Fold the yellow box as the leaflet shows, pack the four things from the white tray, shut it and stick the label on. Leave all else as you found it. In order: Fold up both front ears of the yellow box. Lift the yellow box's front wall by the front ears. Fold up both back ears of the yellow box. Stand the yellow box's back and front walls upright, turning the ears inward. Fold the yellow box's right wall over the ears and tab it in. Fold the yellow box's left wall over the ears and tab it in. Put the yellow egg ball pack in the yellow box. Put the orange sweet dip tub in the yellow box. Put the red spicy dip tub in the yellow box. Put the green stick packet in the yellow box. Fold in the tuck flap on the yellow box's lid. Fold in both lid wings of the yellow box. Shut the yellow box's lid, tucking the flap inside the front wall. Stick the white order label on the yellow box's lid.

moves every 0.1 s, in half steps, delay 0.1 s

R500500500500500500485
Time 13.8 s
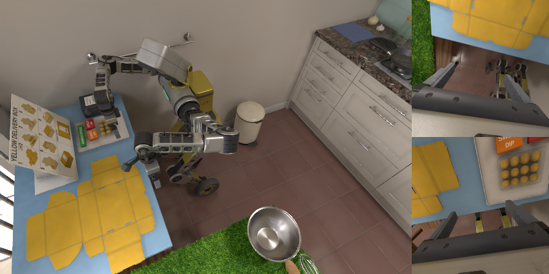C553 R398730440500600500458500591110e383685510 L459708364500600500458500591110e529665376

R492494532
R481486580500500500480
R473480612
R473478619500500500485
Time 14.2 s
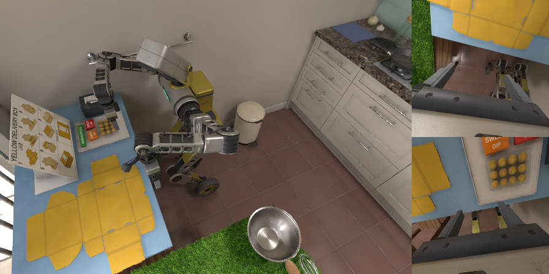C553 R396728450500600500457500590078e381685518 L459708364500600500458500591110e529665376

R499500503500500500500
R499502503
hold
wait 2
R499500498
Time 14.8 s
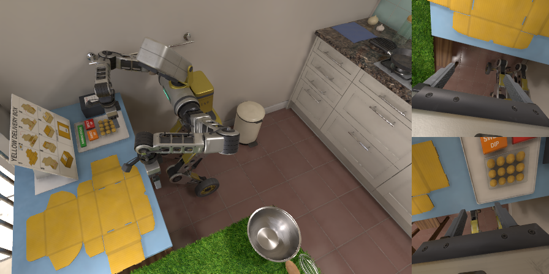C553 R396728450499600500457500590063e381684520 L459708364500600500458500591110e529665376

R503500492
R507500486
R508498483
L500500500
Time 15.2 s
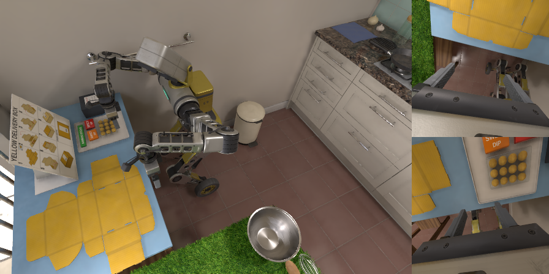C553 R397728448500600500458500591063e381684518 L458708364500600500458500591110e528665376

R500500500
hold
hold
R514486468500500500495
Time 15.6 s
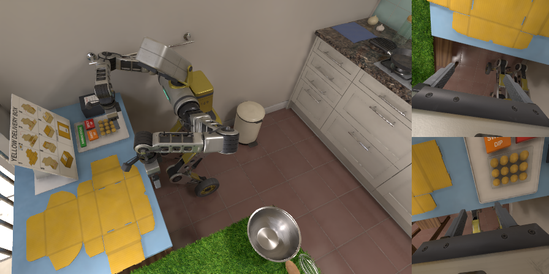C553 R397728447500600500458500591063e382684517 L458708365500600500458500591110e529665376

R530472439500500500492
R530474439
R519482459
R508490479
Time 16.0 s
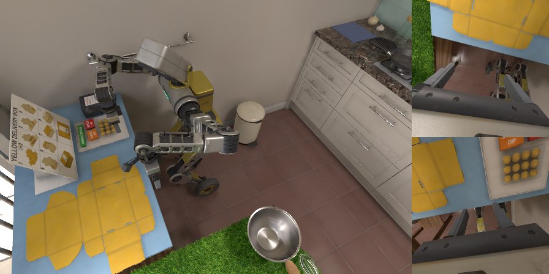C553 R402723436500600500458499591055e386681507 L459708364500600500458500591110e529665376

hold
R502500499
hold
B499500500
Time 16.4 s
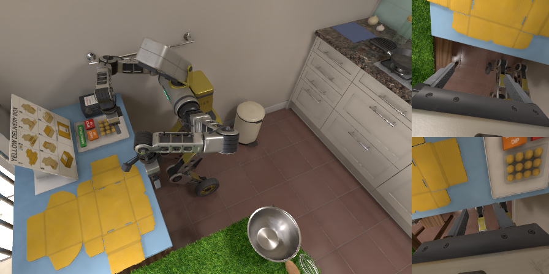C553 R403722435500600500458500591055e387681504 L458708365500600500458500591110e529665376

B490500500
B477500500
B467500500
B468500500
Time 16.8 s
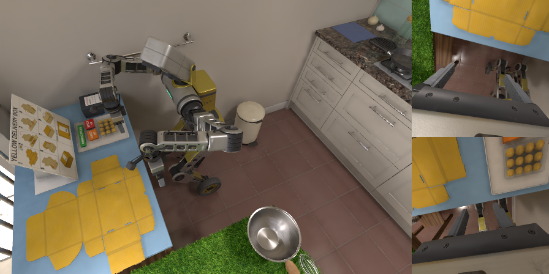C553 R407723437500600500458500591055e391681506 L462708366500600500458500591110e533665378

B481500500
B495500501
B502500506
B502500514
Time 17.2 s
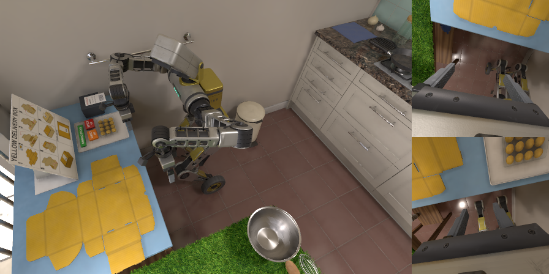C553 R416722440500600500457500590055e400681510 L471708370500600500458500591110e541665382

B500500521
B500500527
L502500499 B500500533
B500500540
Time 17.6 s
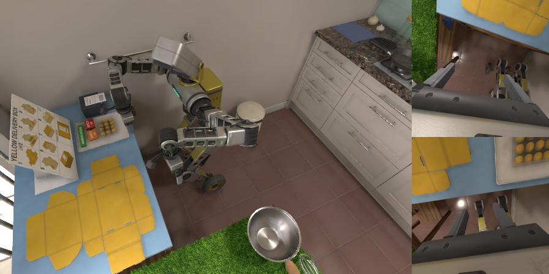C553 R420722434500600500451500587055e398681503 L480708368500600500451500587110e547665385

B500500546
B500500551
B500500556
R502500499 B500500560
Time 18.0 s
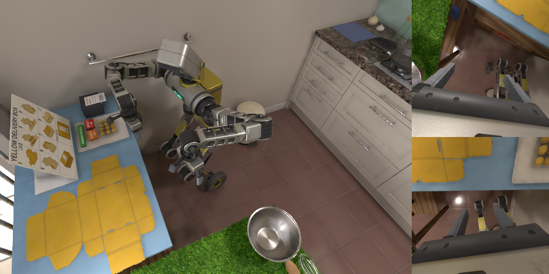C553 R429722423500600500439500579055e398681489 L499708367500600500439500579110e562665393

L503500501 B500500565
B499500569
B500500573
B500500576
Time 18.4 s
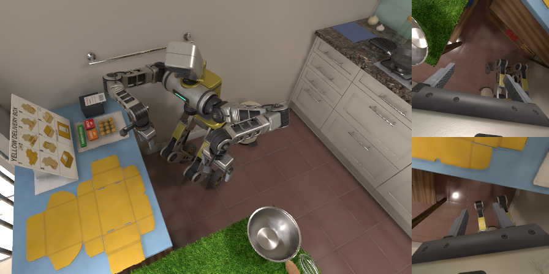C553 R445722411500600500424500565055e401681470 L525708370500600500424500565110e581666407

R499500498 B500500578
B500500580
B500500582
B500500582
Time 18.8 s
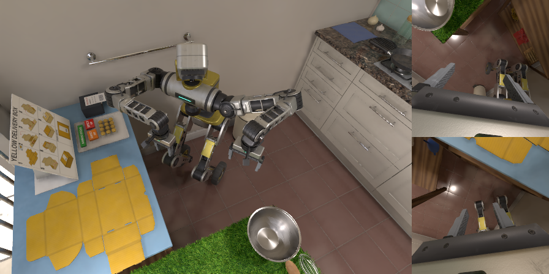C553 R467722400500600500410500544055e410681447 L555708380500600500411500545110e600666430

B500500582
B500500582
B500500582
B500500581
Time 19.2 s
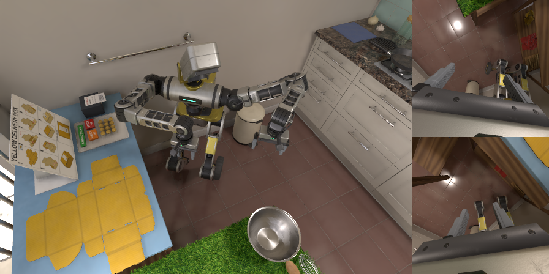C553 R492722395500600500402500520055e425681426 L582708398500600500402500520110e613666458

B500500578
B500500575
B500500573
B500500570
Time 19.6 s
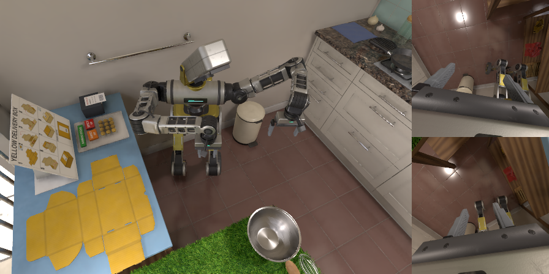C553 R516722397500600500400500496055e444681410 L602708421500600500400500497110e618666487

B500500566
B500500561
B500500556
B500500551
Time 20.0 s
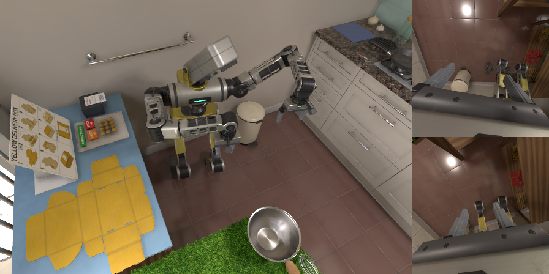C553 R535722402500600500403500476055e462681401 L615708443500600500403500477110e617666511

L499500498 B500500545
B500500539
R497500499 B500500534
B500500528
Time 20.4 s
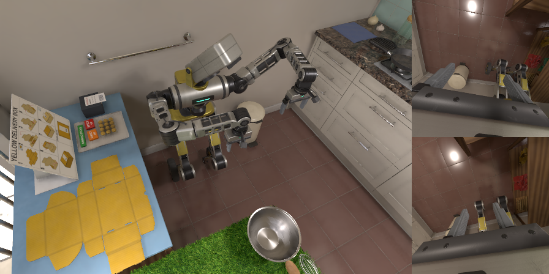C553 R546722407500600500406500465055e476681397 L620708457500600500406500465110e614665528

B500500521
B500500514
L499500498 B500500507
B503500501
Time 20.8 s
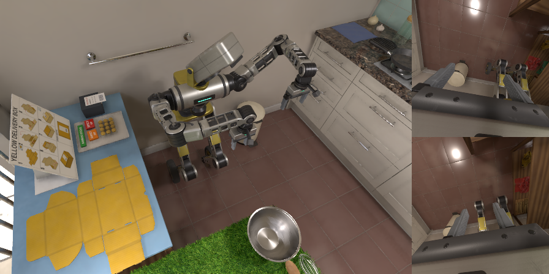C553 R552722411500600500409500458055e482681395 L622708466500600500409500458110e611665536

B512500499
B524500500
B537500500
B547500500
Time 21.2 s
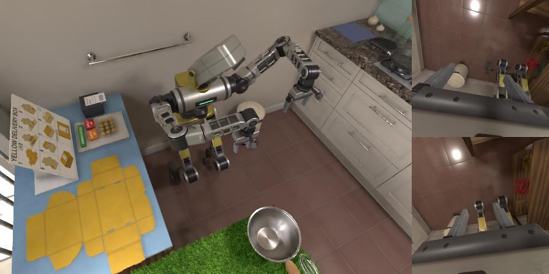C553 R554722406500600499409500458055e485681390 L624708461500600500409500458110e613665531

B555500500
B560500500
B562500500
B562500500
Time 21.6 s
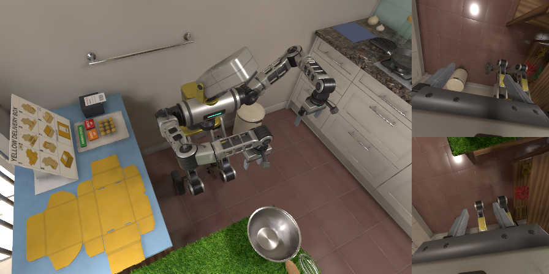C553 R565722382500600500409500458055e494681369 L635708436500600500409500459110e623665510

B559500500
B553500500
B544500499
B534500499
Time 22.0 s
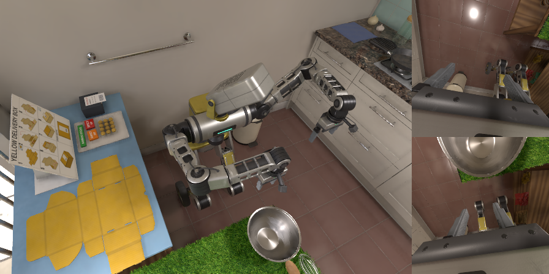C553 R575723358500600500409500458055e505681345 L646708413500600500409500459110e634665486

B522500500
B510500500
L499498503 B501500497
B499500491
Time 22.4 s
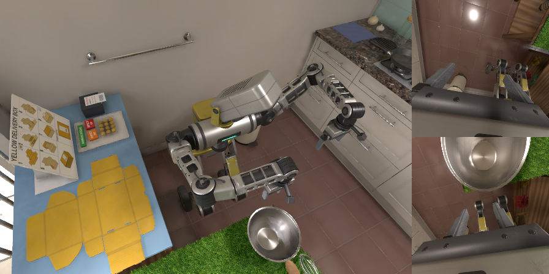C553 R579723351500600500409500458055e510681335 L649708405500600500409500459110e638665476

B499500483
B500500476
R497500499 L499500498 B501500468
B501500461
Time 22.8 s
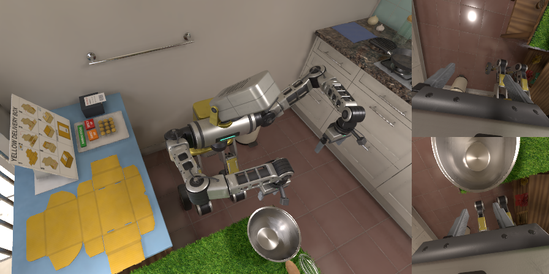C553 R573722348500600500407500464055e505681337 L647708399500600500407500464110e640665471

B500500455
B500500449
L500500500 B500500443
R499500498 B500500437
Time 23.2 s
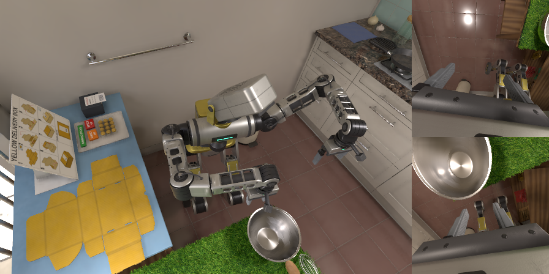C553 R560722342500600500402500478055e491681340 L641708381500600500402500478110e644665454

L499500498 B500500433
B500500429
B500500425
B500500422
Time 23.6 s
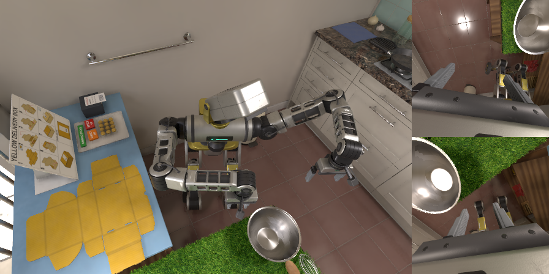C553 R539722337500600500400500499055e472681349 L626708357500600500400500499110e645665430

B500500421
B500500420
B500500418
B500500418
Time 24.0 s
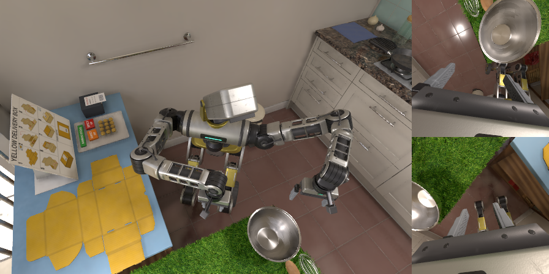C553 R515722336500600500403500524055e453681365 L604708335500600500403500524110e640665401

B500500419
B500500421
B500500423
B500500426
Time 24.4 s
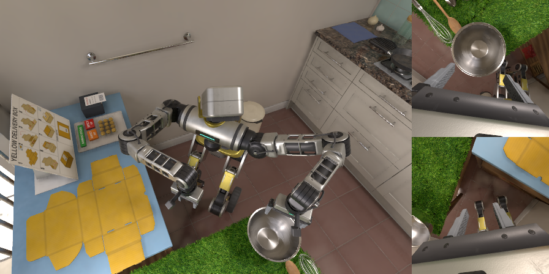C553 R491722342500600500412500547055e438681385 L577708318500600500412500547110e628665373

B500500430
B500500434
B500500438
B500500443
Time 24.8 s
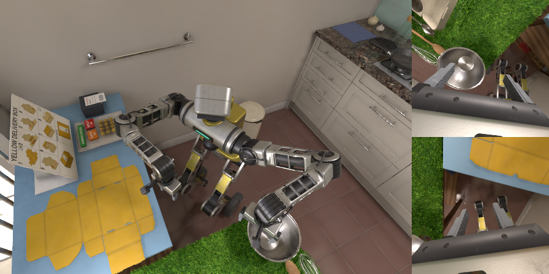C553 R472722352500600500424500565055e429681405 L551708310500600500424500565110e612665352

B500500450
B500500456
B500500462
B500500469
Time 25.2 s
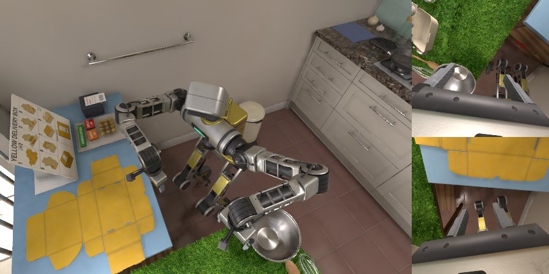C553 R461722360500600500433500575055e426681421 L534708308500600500434500575110e598665339

R502500499 L503500501 B500500477
B500500485
B500500492
B505500498
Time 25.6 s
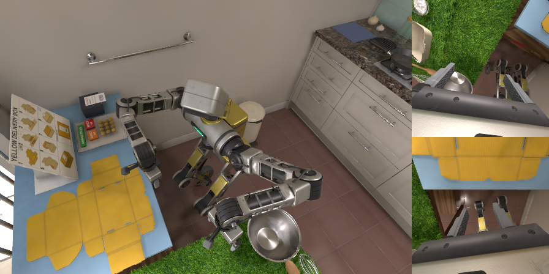C553 R456722365500600500439500580055e425681429 L524708308500600500440500580110e591665334

B517500500
L499502498 B531500500
B539500500
B536500501
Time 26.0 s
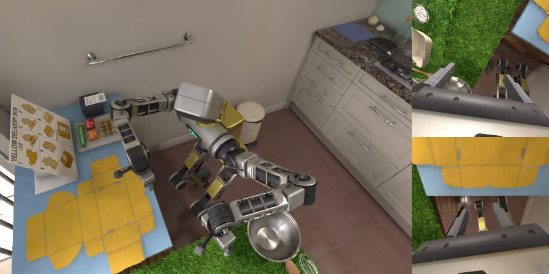C553 R448722359499600500439500580055e420681425 L517708302500600500440500580110e585665330

B523500500
hold
hold
hold
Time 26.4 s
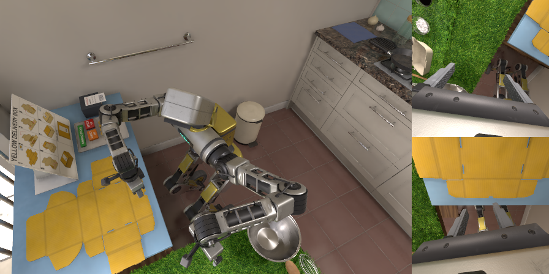C553 R441722354500600500440500580055e411681418 L510708297500600500440500580110e576665323

hold
hold
hold
R500496500 L500496500
R500486500e500486500 L500486500e500484500
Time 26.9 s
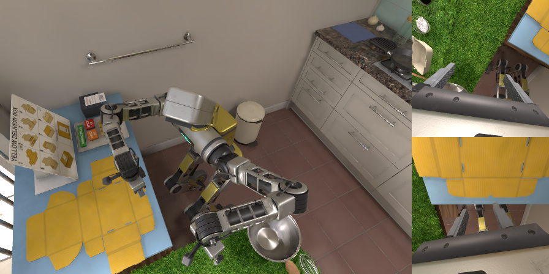C553 R442722355500600500439500580055e411681419 L511708297500600500440500580110e577665324

R500468500e500468500 L500468500e500468500
R500456500e500458500 L500456500e500458500
R500450500e502454499 L500450500e498454501
R500450500e502454499 L500450500e498454501
